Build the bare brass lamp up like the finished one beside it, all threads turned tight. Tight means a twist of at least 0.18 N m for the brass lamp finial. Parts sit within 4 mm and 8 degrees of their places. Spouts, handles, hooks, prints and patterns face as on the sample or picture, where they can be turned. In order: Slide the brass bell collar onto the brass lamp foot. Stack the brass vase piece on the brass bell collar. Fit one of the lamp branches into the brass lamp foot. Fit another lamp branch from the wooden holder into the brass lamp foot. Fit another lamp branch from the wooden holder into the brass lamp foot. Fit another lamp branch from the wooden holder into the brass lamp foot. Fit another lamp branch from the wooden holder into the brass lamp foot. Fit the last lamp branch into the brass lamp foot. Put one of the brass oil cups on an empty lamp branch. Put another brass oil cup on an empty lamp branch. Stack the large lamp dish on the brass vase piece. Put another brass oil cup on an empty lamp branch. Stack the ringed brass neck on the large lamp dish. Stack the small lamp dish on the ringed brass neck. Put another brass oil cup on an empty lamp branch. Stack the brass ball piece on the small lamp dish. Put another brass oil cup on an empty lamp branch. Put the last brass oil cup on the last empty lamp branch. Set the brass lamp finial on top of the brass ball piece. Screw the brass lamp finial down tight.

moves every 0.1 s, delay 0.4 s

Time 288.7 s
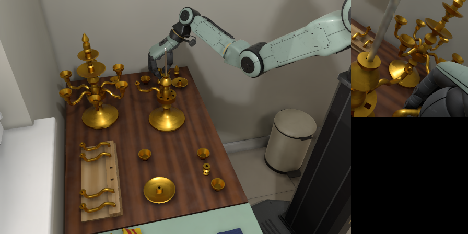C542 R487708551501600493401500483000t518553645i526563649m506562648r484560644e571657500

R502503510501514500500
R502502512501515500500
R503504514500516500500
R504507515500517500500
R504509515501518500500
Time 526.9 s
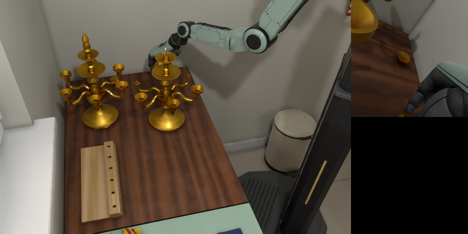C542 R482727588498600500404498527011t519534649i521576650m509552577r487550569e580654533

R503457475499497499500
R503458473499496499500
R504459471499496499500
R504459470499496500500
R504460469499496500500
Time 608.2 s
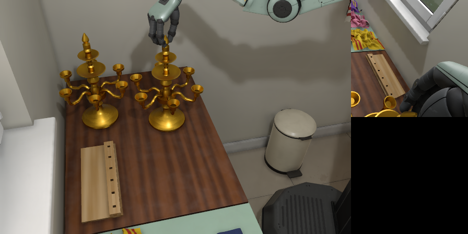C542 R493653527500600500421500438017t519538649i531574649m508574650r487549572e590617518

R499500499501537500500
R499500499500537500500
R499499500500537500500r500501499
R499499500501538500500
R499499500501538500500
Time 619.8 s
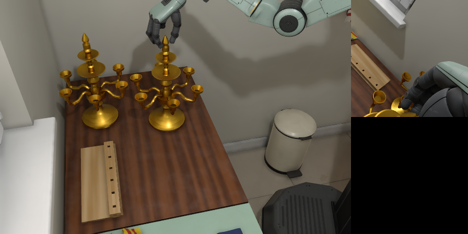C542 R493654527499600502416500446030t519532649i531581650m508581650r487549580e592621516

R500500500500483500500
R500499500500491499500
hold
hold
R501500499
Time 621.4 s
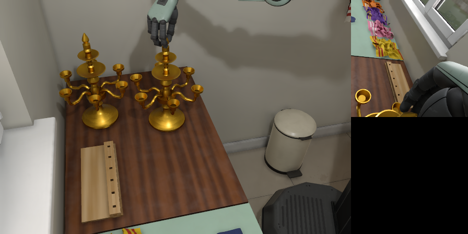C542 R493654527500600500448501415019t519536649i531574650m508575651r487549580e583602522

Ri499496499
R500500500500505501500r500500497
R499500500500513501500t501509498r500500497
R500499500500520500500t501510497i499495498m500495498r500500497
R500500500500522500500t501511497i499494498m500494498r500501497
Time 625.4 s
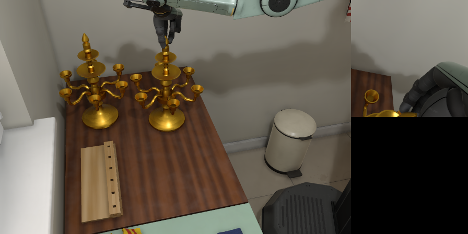C542 R492654527500600500532500595017t520537649i531573650m508574650r487552568e573597491

R501500500500477500500t500495500i500506500m500506500r500499501
R501500500500476500500i499507500r500498506
R501501500500474500500t500497500i499504500
R500501500500469500500m500501500r500499507
R500500500500464500500r500499506
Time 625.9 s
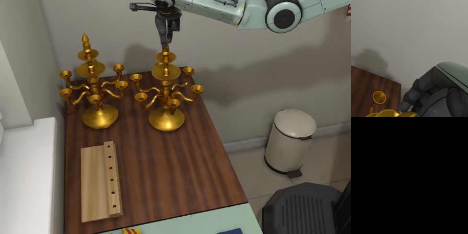C542 R492654527500600500503500600022t520535649i532576650m508576650r487552568e581613491

R501500501500462500500r500499505
R500500501500462501500r500499503
R500500501499462501500
R500501501499463500500r500500501
R500501500499463500500
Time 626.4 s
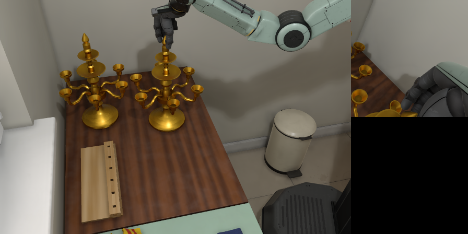C542 R493654527501600501446500584031t519531649i531581650m508581650r487549577e593628495

R500500500499463500500
R500500501499464500500
R500500501499464500500
R500500500499463500500
R499500500499463499500
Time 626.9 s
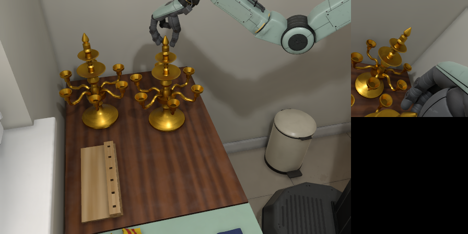C542 R493654527500600501404500527031t519531649i531581650m508581650r487549579e599632504

R499500501499462499500
R500499501499466500500
R500499500499473500500
R501500500499477499500
R501500500499479499500
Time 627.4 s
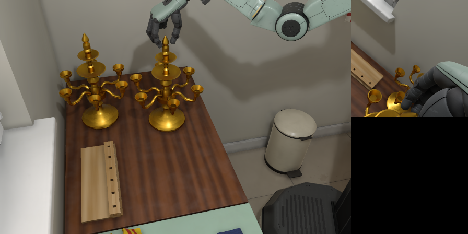C542 R493654527500600501410500457031t519531649i531581650m508581650r487549580e593622515

R500500500500480500500
R500499500500487500500
hold
hold
hold
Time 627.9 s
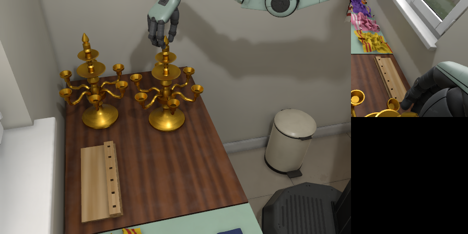C542 R493654527500600500441500419031t519531649i531581650m508581650r487549580e584605521

Rt500504500i500495500m500496500
Rt500506500i500493500m500494500
Rt500506500i500493500m500494500
Rt500506500i500493500m500494500
Rt500500499i500493499m500494499
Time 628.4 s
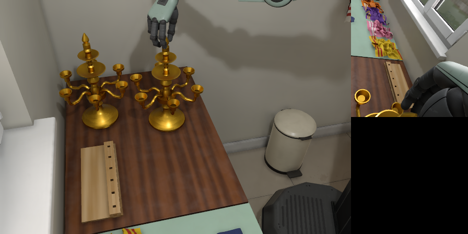C542 R493654527500600500448500415031t520531649i531581650m508581650r487549580e583603522

Rt500505499i500496499m500498499
Rt501516495i499492497m500494497r500500498
Rt503528491i498488496m500490495r500500496
R500500500500504500500t503531489i497486495m500487494
R500500500500513500500t503530489i497485494r500500496
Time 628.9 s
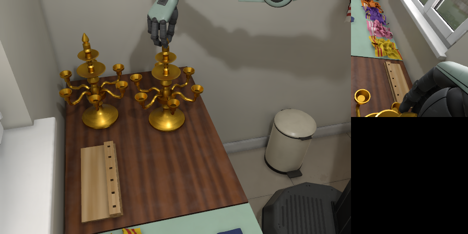C542 R493654527500600500448500415018t520535649i531572651m508573651r487549580e583603522

R500499499500519500500m499486494r500500497
R500499499500521500500r500500497
R500499500500522500500r500501497
R500499500500526500500
R500499500500532500500t505530489r500501497
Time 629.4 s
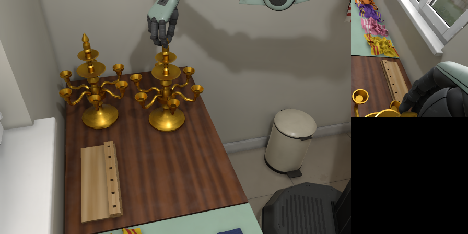C542 R493654527500600500437500423015t519538649i531571650m509573650r487549575e587611520

R500499500501536501500
R500499500501537500500r500501497
R500499500500537500500
R500499500500537500500
R500499500500537500500
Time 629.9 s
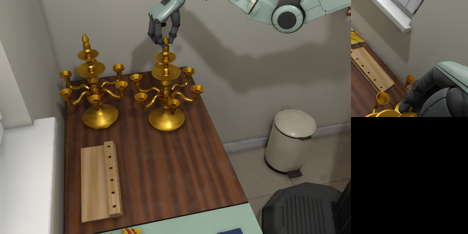C542 R493654527500600500406500465015t519538649i532571650m508573650r487550570e596627512

R500499500501537500500
R500499500501537500500
R500499500500537500500
R500499500500538500500
R500499500501538500500
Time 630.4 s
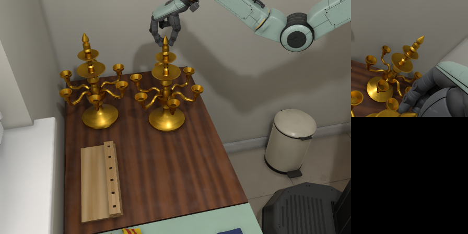C542 R493654527500600500406500535015t519539649i532572650m508573650r487551568e598632501

R500499500501537500500
R500499500500537500500
R500499500500535500500
R501499500500527500500
R501499500500520500500
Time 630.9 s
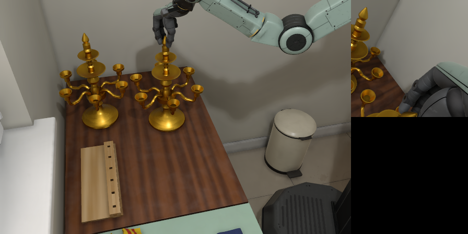C542 R493654527500600500453500589015t519539649i532572650m508573650r487551568e590625493

R500499500500517499500
R500499500500516499500
R500499500500516500500t506529489i496484494r499501499
R501499500500516501500
R501499500500513500500
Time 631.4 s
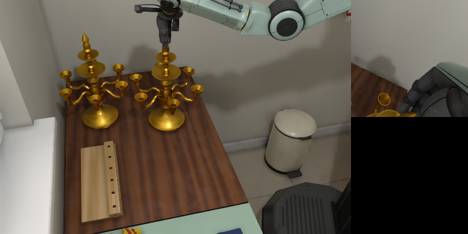C542 R492654527500600500506500600015t519539649i532572650m508573650r487551568e579609490

hold
hold
hold
hold
R501499500500499500500t504523493i498488496m499490496
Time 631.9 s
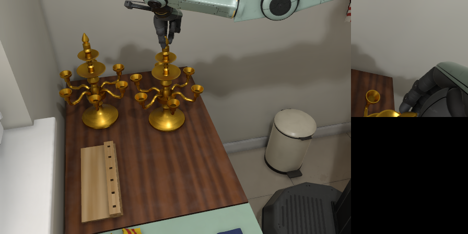C542 R492654527500600501532499595015t520538649i531572650m508573650r486552567e572595491

R501499500500497500500t501508498i499496499m500496499
R501499500500492500500t500499500i500501500m501500500
R501500500500486500500m500501500
R500500500500481500500t499500500
R500500500500478500500t499500500i500500499m500501500
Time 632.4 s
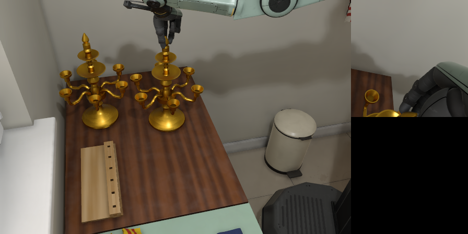C542 R492654527500600501530499595016t520538649i531572651m508573650r486552567e573597491

R501500500500477500500t499498499i500502499m500503499
R501500500500476500500t499494499i499508499m500507499r500499504
R500500500500472501500t499494499i499508500r501497507
R500500500500467500500t499497500i500504500r501497509
R501501500500464500500m500501500r501498508
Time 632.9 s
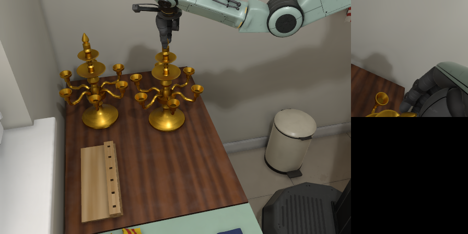C542 R493654527500600500494500600021t521535649i531575650m508575650r486552567e582615491

R501500501500463500500t500501500
R500500501500462500500t500501500r500500503
R499500500499462500500
R500501500499463500500
R500501501499463500500
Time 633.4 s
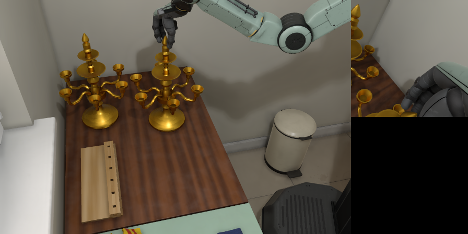C542 R493654527500600501436500577032t519531648i531581650m508581649r487548578e594629495

R500500501499462500500
R500500501499462500500
R500501501499463500500
R500500501499463500500
R500499500499463499500
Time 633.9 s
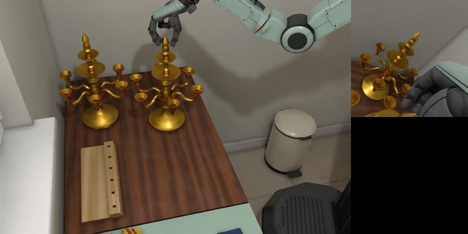C542 R493654527500600501401500514031t520531648i531581650m508581649r487548579e599632505

R500500500499463499500
R500500500499468499500
R500500500499476499500
R500499500499481500500
R500499500499482500500
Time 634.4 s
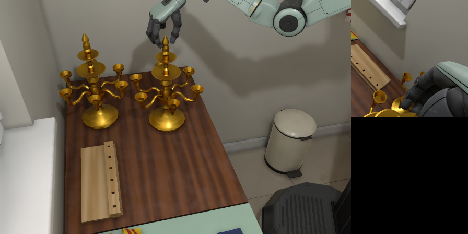C542 R493654527499600502416500445031t520531648i531581650m508581649r487548579e592620516

R500499500500482499500
R500500500500483499500
R500500500500488500500
R500499500500495500500
hold
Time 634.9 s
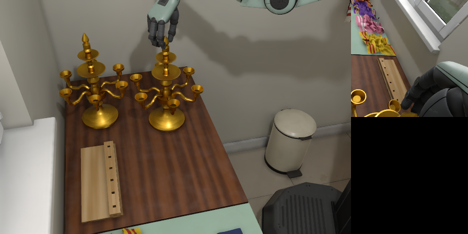C542 R493654527500600501445501417031t520531648i531581650m508581649r487548579e584604521

R500499500500500500500
hold
R500500500t500499500m500501500
Rt500503500i500497500m500497500
Rt500504500i500496500m500496500
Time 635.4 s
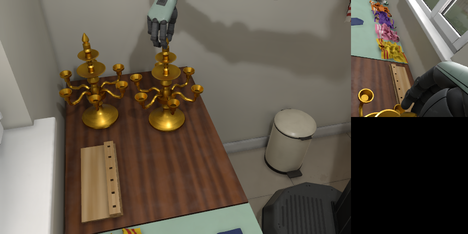C542 R493654527500600501455500411031t520531648i531581650m508581649r487548579e581597522

Ri500496500
Rt500504500i500496500m500496500
Rt500503500i500496500m500496500
Rt500503500i500496500m500496500
Rt500498500i500496500m500496500
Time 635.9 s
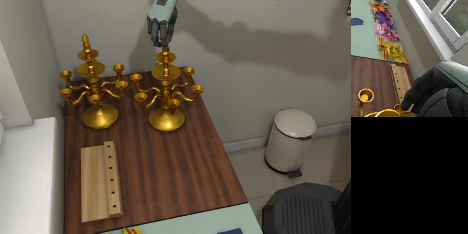C542 R493654527500600501455501411024t520534648i531578650m508578649r487548579e581597522

Rt500501500i499500500m501500500
Rt501513497i499495498m500496498r500500498
Rt502524493i498491497m500492496r500500496
Rt503529489i498487495m499488494
Rt503527490r500500496
R499500499500505500500t503527490i498486495m499487495r500500497
R499500499500512500500r500500497
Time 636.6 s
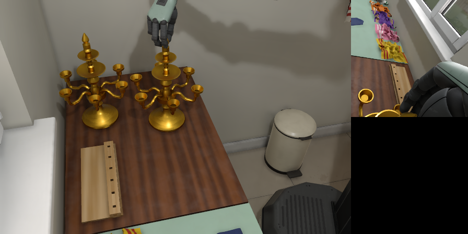C542 R493654527500600501455501411017t520537649i530573650m508574649r487548578e581597522

R500500499500516500500r500501497
R500500499500518501500r500501497
R500500499500518501500
R500500500500521500500r500501497
R499500500500527500500
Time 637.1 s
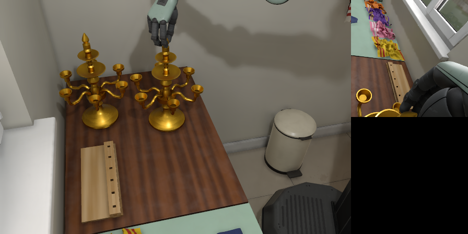C542 R493654527500600501445501417015t520538648i531573649m508573649r487548572e584606521

R499500499500532500500
R500500499500535500500i498487496r499502499
R499500500500537500500
R499500500501538500500
R500500500501538500500
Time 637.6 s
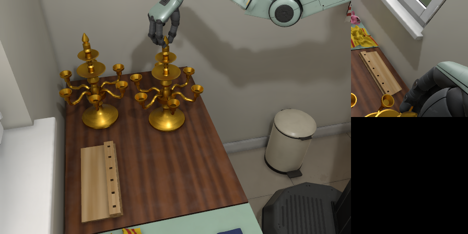C542 R493654527500600500414500448015t519538648i531572649m508573649r487550568e593622515

R499500500501538500500t509527490i497489496m499486494
R499500501501538500500
R500500501501538500500
R500499501501538500500
R500499501500539500500
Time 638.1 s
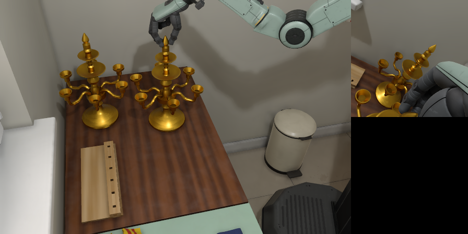C542 R493654527500600500401500517014t516539648i531571649m508574650r486552567e599632504

R500499501500539500500t511527490
R501499501501536499500
R501499501501531499500t514527490m500485493
R501499501500526500500
R502499501500521500500t516527490
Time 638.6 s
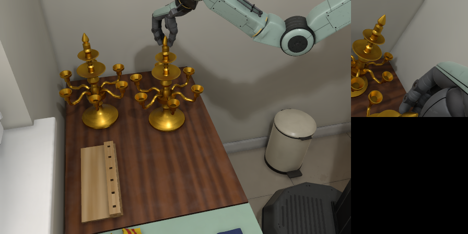C542 R492654526499600500438500579014t514539648i531571649m507574650r486552567e593628494

R502499501500514499500
Rt518527490i497489496
hold
R503498501500501500500t519527490
hold
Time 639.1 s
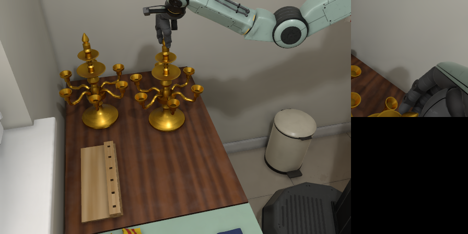C542 R492654527499600501482499598013t512540647i531570649m507574650r486552567e585619491

R501499500500500500500t520527490
hold
Rt521528489m499484492
hold
hold
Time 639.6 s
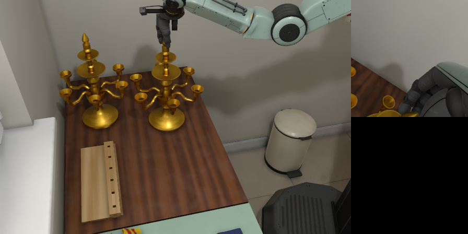C542 R492654527500600501484499599013t512540647i532570649m507574650r486552567e585619491

R501500500500500500500
Rt508525490i497489495
Rt490516494i498492497m501488495
Rt488509497
Rt488510496
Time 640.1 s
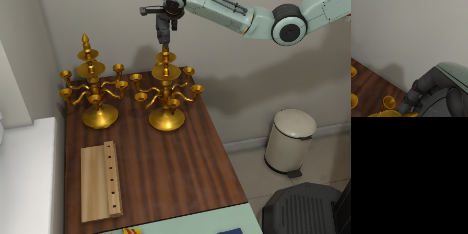C542 R492654527499600501484499599008t530544647i531569649m506574649r486552567e585619491

Rt489509496m501489495
R503499498
Rt490505497i499494497m500490495
R504498498t489492501i500504500m501500498r501498504
R504498498499498499500t487474505i500513501m501513500r500499506
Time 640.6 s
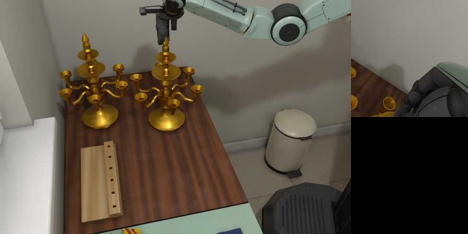C542 R491654527499600501484499599000t535555643i530568648m506572649r486552567e585618491

R504497498499496499500t489470505i501520502m501517501r501497509
R505498498500494499500t488468505i501519502m501517502r500499507
R503498500500494500500t491481502m500508501r500499506
R502494501499495500500t495493501
R504489502500495501500t498500500r500499502
